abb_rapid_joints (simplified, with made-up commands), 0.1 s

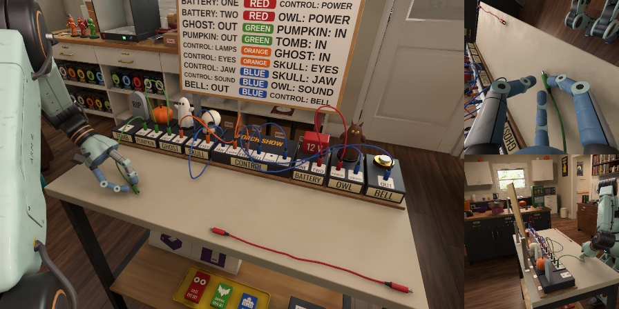R joints -45 45 84 -36 86 -23, 371 226 30, -4 -74 -68, 5 67 -74, 22, tips 0 -19 147, 16 10 146, -17 10 146. Torso joints 201. Base. Camera -41 -224 491, 77 30 -56, 36 -93 0
MoveAbsJ [-44.6,45.1,83.7,-35.7,86.3,-22.7], v10, fine, tool0;
g_MoveTo 21.9;
Set_thumb [0.0,-18.8,146.6];
Set_index [16.1,9.7,146.5];
Set_middle [-16.6,9.7,146.3];
Set_torso [201.0];
Set_base [0.0,0.0,0.0];

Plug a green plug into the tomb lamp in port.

MoveAbsJ [-44.4,44.8,84.7,-36.1,85.5,-22.6], v40, fine, tool0;
g_MoveTo 21.7;
Set_index [16.0,9.9,146.4];
Set_middle [-16.0,10.0,146.4];
Set_base [0.0,-0.1,0.0];
